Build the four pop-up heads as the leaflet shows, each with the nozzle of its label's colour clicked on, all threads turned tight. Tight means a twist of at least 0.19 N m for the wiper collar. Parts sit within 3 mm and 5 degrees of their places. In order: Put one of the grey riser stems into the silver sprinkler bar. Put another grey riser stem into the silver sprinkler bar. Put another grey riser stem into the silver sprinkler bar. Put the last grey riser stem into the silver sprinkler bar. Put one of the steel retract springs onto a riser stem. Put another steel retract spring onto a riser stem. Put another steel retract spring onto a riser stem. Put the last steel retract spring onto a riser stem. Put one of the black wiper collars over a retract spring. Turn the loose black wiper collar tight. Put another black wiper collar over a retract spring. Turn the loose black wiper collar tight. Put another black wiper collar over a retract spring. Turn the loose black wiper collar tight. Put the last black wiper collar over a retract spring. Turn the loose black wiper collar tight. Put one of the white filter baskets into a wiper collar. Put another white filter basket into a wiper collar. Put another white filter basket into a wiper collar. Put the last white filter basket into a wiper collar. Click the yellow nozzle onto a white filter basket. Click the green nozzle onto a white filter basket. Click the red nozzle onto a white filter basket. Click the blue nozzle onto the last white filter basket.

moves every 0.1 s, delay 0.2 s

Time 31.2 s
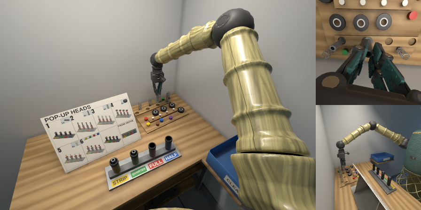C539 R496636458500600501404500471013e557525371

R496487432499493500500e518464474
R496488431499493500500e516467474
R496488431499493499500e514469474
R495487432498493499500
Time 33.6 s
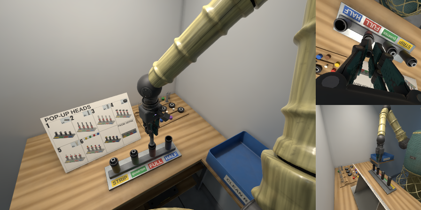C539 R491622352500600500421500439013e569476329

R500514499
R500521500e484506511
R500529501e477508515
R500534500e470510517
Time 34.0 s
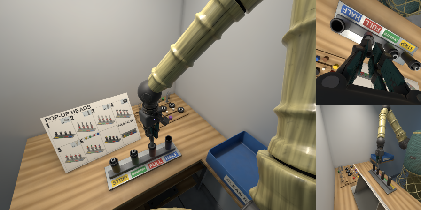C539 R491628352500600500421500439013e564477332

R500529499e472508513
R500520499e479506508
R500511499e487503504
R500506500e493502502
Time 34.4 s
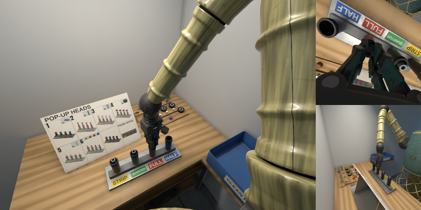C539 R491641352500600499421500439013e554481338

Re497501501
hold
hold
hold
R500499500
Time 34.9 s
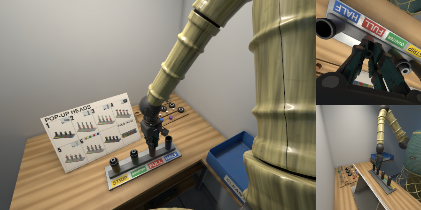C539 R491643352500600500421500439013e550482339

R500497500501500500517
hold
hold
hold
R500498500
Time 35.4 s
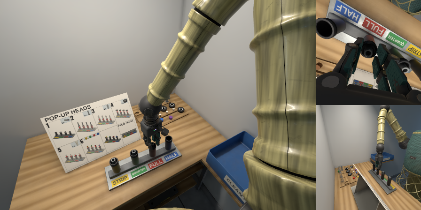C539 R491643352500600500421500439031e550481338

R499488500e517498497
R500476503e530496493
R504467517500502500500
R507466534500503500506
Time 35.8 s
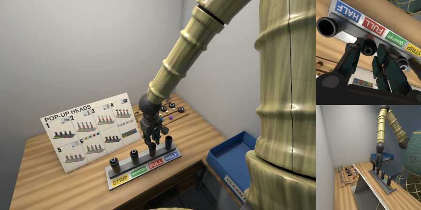C539 R491639353500600500421500439030e553481338

R510481551499504500500
R513498563499505500500e524522520
R514508569500506499500e515526525
R514508569501507499500e510525524
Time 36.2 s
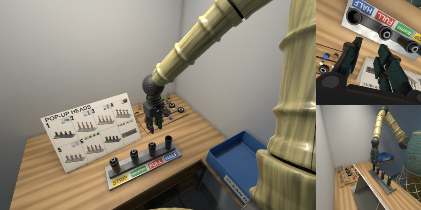C539 R494628370500600500418500443036e569482337

R514507567501507500500
R514507567501507500500
R514508568501507500500e500526523
R514509569501507499500e499528524
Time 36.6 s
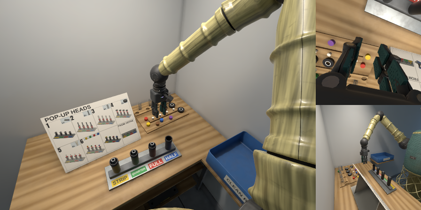C539 R500631399500600499413499451036e575493347

R514508569501507499500e496529524
R514508568501507500500e493530523
R513507568502506500500e491531523
R513507568502506499500e488534523
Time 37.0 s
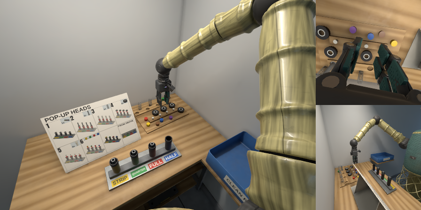C539 R506634428500600499408500460036e575506357

R513508568501506499500
R513509567501506500500
R512511563502505500500
R510515554502504500500
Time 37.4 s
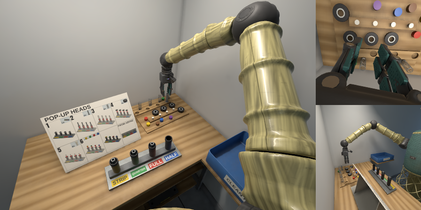C539 R512636454500600498405500468036e570521368

R505519533
R501521513
R499513502
hold
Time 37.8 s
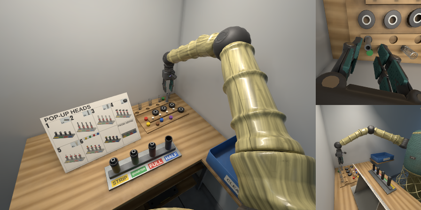C539 R516644476500600499404499474036e562537376

hold
hold
R499505500e502505502
R499511500
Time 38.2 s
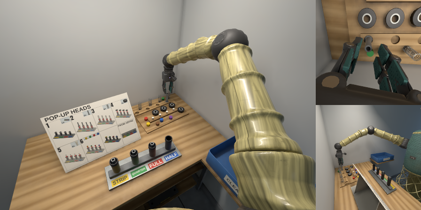C539 R516646477500600500404500474036e561539377

R499515500
R499514500
R499509499
R499504499500501500470
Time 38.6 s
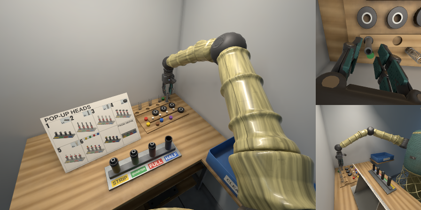C539 R516651477500600500404500474036e561542378

hold
hold
hold
hold
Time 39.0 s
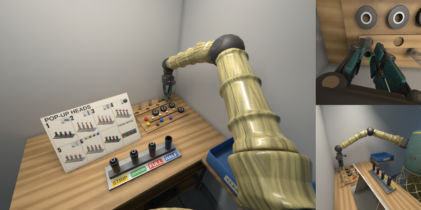C539 R516653477500600500403500475020e561543378

hold
R500497499
R500487499
R500475498500499500500
R499460488500498500500
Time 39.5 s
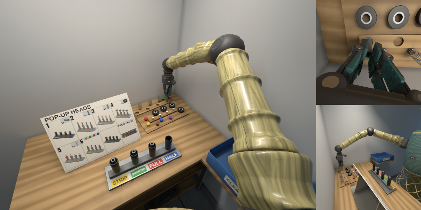C539 R516653477500600500403500474013e561543378

R498453475500497500500e518460482
R498461456500496500500e526454477
R498476440499494500500e530454473
R498485432499493500500e529457471
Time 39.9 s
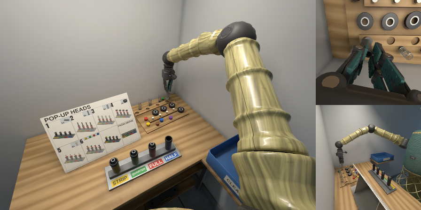C539 R516641473500600500404500472013e565531373

R498488431499493499500e526462471
R497488431499493500500e524466471
R497487431498493500500e522469471
R497488430498493500500e520471471
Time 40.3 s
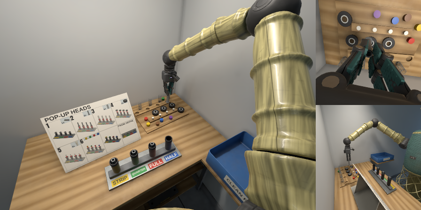C539 R515630444500600501407501463013e577512361

R497488431499493500500e519473471
R496488431499492500500e517474470
R497488431498492500500e515476470
R497488431498493500500e514477470
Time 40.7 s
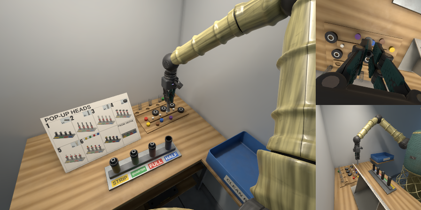C539 R514625415500600501412500453013e586498347

R497488432499494500500e513479470
R497489437499494499500e511481472
R498490443499495499500e508484475
R498496453498496500500
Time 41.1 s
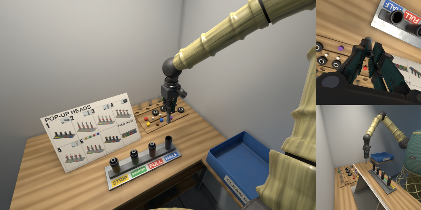C539 R513620389500600501417500445013e592488334

R498502464
R499508479499499500500
R499511491
R499508498500499500500
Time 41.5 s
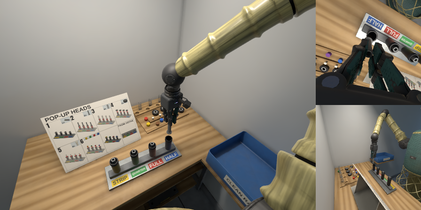C539 R512618365500600501421500439013e594482325

hold
hold
hold
R499506499
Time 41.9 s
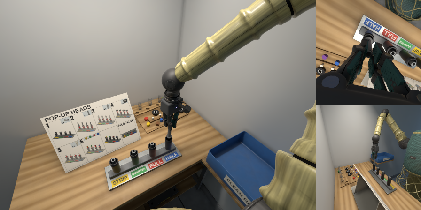C539 R513621363500600500421500438013e592481326

R498512499
R498512500e495504509
R499510500
R500513499
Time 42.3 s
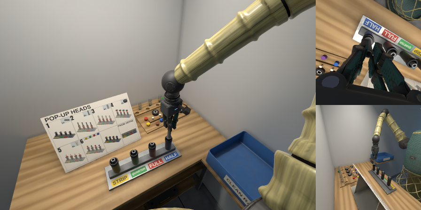C539 R512623363500600500421500438013e590482328

R500522499
R499530500
R500534500e478510522
R500529500e482510519
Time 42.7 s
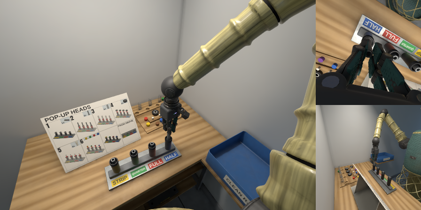C539 R512630363500600500421500438013e586483332

R500519500e486506512
R500510499500500500500e490503506
R500505499
hold
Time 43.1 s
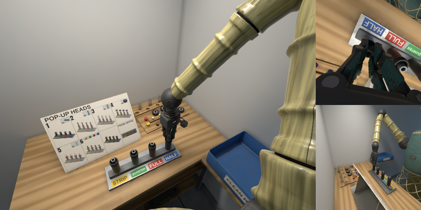C539 R512642363500600500421500438013e578487339

R500501500
hold
hold
R500500500
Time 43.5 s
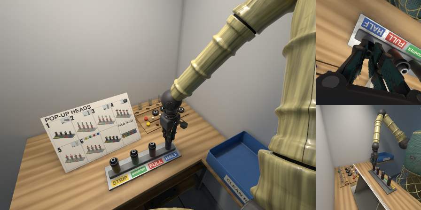C539 R512643363500600500421500438013e577487340

R500498500500500500517
hold
hold
hold
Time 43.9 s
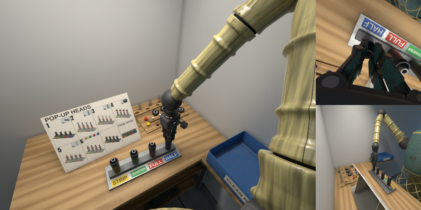C539 R512643363500600500421500438018e577487340

R499498500
R499489500
R498478502
R493468513500502500500e519495487
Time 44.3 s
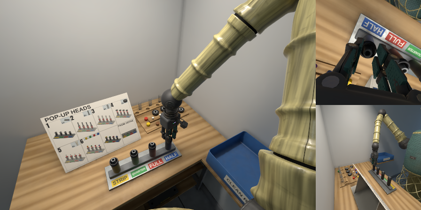C539 R512643363500600500421500438030e578487340

R486466527500504500512e514500494
R477482542500505500500e495508511
R471501553500506500500e477516527
R468511558500507500500e469521533
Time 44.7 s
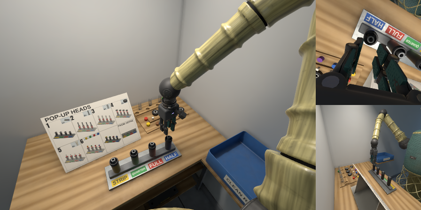C539 R510632367500600500420500440031e584485336

R469512558500507500500e468523533
R470511557501508500500e467525531
R469511558501508500500e467526529
R468512558501508500500e466528528
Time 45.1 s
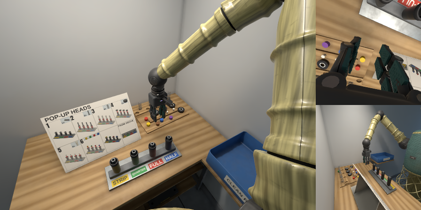C539 R496632392500600499414500449042e573494348

R469512558501508500500e466529526
R469511558501508500500e465531525
R469511558502507500500e465533523
R468512557502507501500
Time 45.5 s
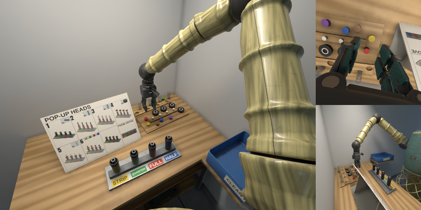C539 R485636414501600499409500458042e558506360

R470513556501507501500
R472515552501506500500
R477519544502504500500e468540516
R485521526502502500500e481531511
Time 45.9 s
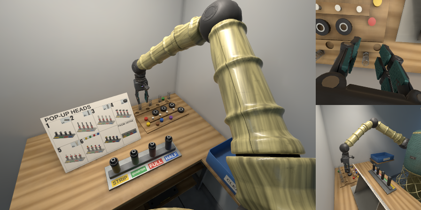C539 R470641441500600499405500470042e543522370

R495520510
R500512501
R500504499
hold
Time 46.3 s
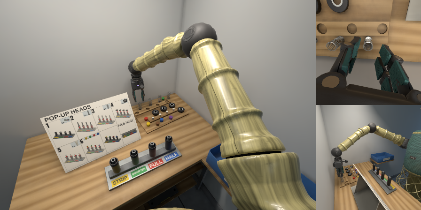C539 R463649454500600499404500474042e533535375

hold
R500505500500501500500
R500510499
R500513499
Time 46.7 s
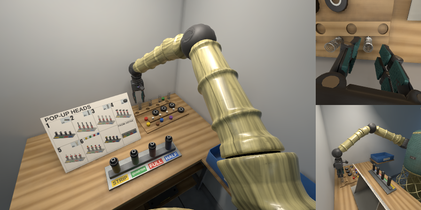C539 R463651454500600500404500473042e533535375

R500511500
R500508500
R500504499500500500468
R499501499
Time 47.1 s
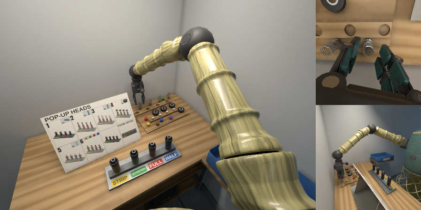C539 R463655454500600500403500474042e532538376

R499500500
hold
hold
hold
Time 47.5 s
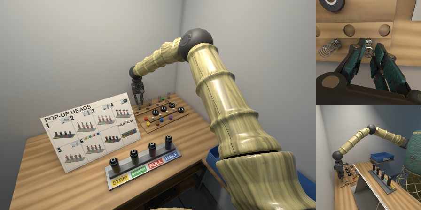C539 R463657454500600500403500474021e532538376

R500498499
R500489499
R500475500
R500458500500499500500
R499445499500498500500e512474491
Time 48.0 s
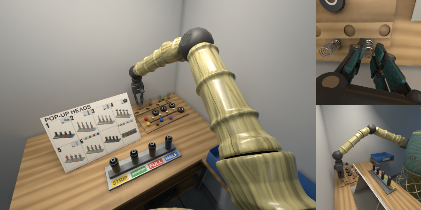C539 R463655453500600500403500474020e532537376

R499437497500497500500
R499435495500497500500
R498435490499497500500
R497436484499496499500e510467483
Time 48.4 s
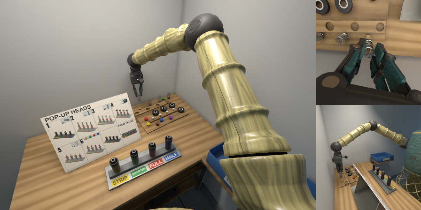C539 R463637454500600501404500472020e536526372

R496438477499496499500e512466480
R495442469499496500500e512464477
R493449460500496500500e513463475
R491455452500496500500e514464473
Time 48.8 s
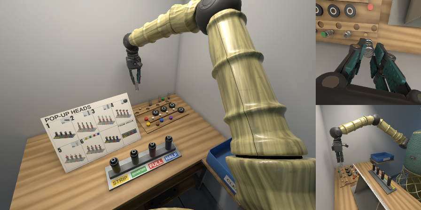C539 R462609448500600500406500467020e541511364

R490465445499495500500e513466473
R489475440499495500500e512469473
R489484437499495500500e511472474
R489491435499495500500e509476475
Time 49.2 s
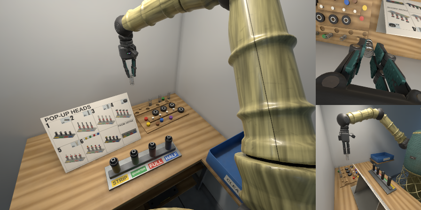C539 R459588430500600501408500461020e547494352

R489498434499495500500e507479477
R488503433499495500500e504481478
R488505433498496500500e501482479
R488506434498496500500e499483480
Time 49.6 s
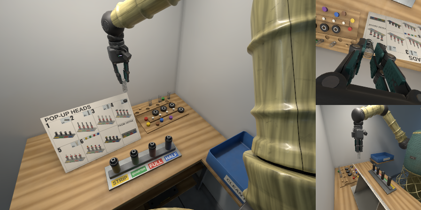C539 R455582399500600501411500454020e551483340

R488507434499495500500e497485480
R489509434499495500500e494486480
R489515436499496500500e490488483
R489524439499496500500e484491487
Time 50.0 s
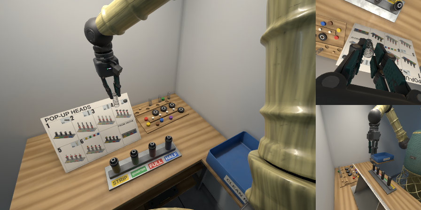C539 R450584374500600501414500448020e551475331

R490537446499496500500e477496493
R492546455499496500500e471500498
R495550467499497500500e468505504
R496549479499498501500
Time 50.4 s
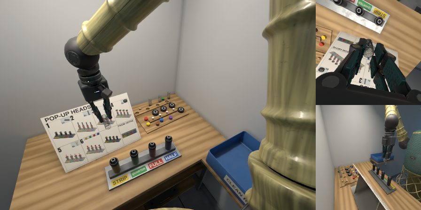C539 R446594345500600501418501442020e543471324

R498543488499498501500
R500535494
R500524497500499500500
R500515498
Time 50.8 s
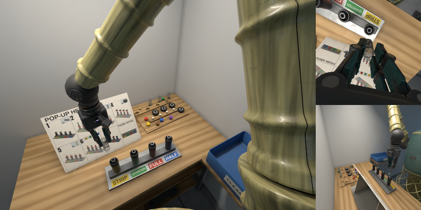C539 R444615335500600500421500439020e530473326

R500508499
hold
hold
hold
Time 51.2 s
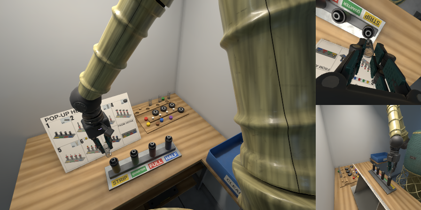C539 R444622334500600500421500439020e524475327

hold
R504500497e504499500
R509501493e506497498
R511501492e505496496
R509502493e503497497
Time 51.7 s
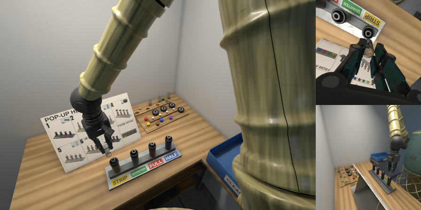C539 R445622334500600500421500439020e525475327

R506504495
R503506497
R501507499
R500508499
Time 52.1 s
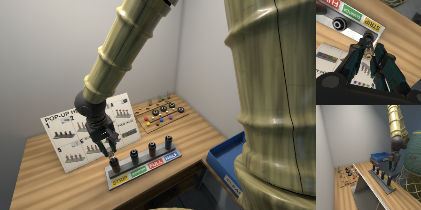C539 R449623331500600500421500439020e526474326

R500513499
R500520500
R500528501
R500532500e472513506
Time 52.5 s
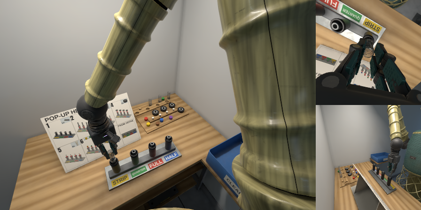C539 R449628331500600500421500439020e522475326

R500528499e476512505
R500519500e482508502
R500511500e489504500
R500505500e494502500
